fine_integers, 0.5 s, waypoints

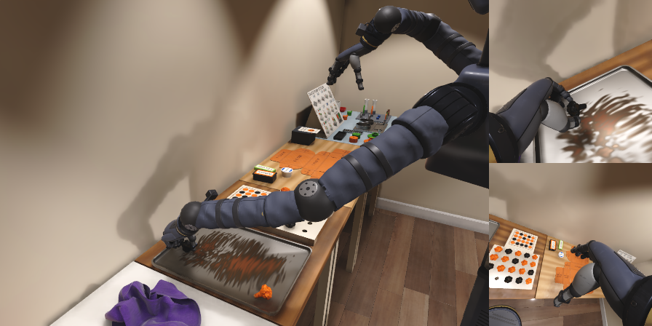R 440 34 476, 0 0 -100, 100 0 0, 96, tips 15 -12 123, 21 106 124, 4 106 125, -13 107 122, -28 104 102. L 576 587 29, 10 -31 -95, -95 -32 0, 21, tips 15 -22 125, 15 -71 126, 6 -44 74, -10 -40 66, -22 -39 60. Base. Camera -187 1017 673, 69 -60 -40, -66 -75 1
43978,3448,47613,-22212,-22212,9,9600,1495,-1204,12306,2111,10565,12424,395,10633,12532,-1255,10668,12163,-2815,10436,10223,57636,58664,2903,23733,-17097,3947,2081,1513,-2174,12482,1522,-7140,12612,631,-4369,7440,-999,-3978,6630,-2172,-3895,5981,0,0,0

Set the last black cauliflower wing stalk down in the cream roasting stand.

43971,3432,47616,-22214,-22212,6,9600,1492,-1200,12307,2112,10562,12425,393,10631,12533,-1256,10666,12164,-2816,10434,10224,57565,58563,3039,23760,-17073,3896,570,1527,-3172,12240,1620,-6105,12374,637,-4380,6980,-996,-4027,6170,-2059,-3995,5650,-20,3,0
